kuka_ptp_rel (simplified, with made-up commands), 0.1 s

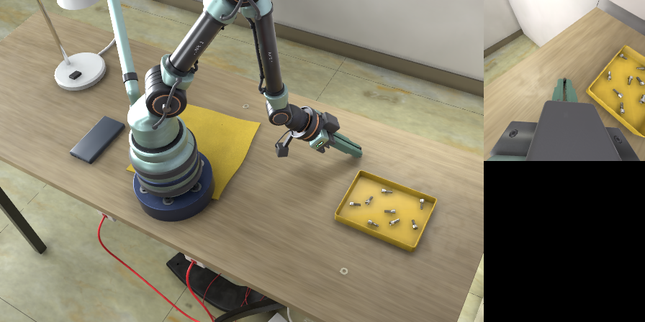R joints 6 34 143 -41 0, 403 -44 29, 69 -8 -72, -10 -99 0, 4. Camera 76 -762 980, 7 63 -78, 97 -24 -11

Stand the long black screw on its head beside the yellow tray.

PTP_REL {A1 0.00, A2 0.19, A3 -0.03, A4 -0.16, A5 0.00}
GRIP(0.0)
